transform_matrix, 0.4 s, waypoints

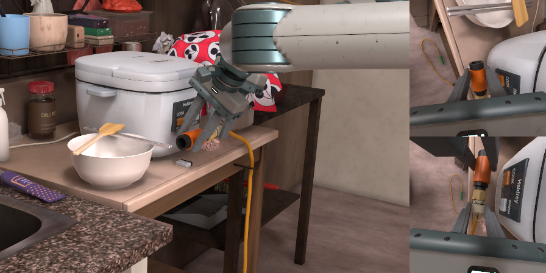R 795 -103 71, 24 22 -95, 97 -11 22, 32. L 806 4 69, 52 -5 -85, 85 -8 52, 38. Camera 112 1138 457, 48 -83 -27, -86 -51 5
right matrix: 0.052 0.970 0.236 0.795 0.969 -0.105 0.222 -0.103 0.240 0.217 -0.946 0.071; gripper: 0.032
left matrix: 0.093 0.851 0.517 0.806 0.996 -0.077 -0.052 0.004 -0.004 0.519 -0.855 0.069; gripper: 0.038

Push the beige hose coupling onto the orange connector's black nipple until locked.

right matrix: 0.043 0.969 0.242 0.791 0.965 -0.103 0.241 -0.103 0.258 0.223 -0.940 0.073; gripper: 0.000
left matrix: 0.113 0.853 0.509 0.802 0.993 -0.085 -0.077 0.003 -0.023 0.515 -0.857 0.071; gripper: 0.028
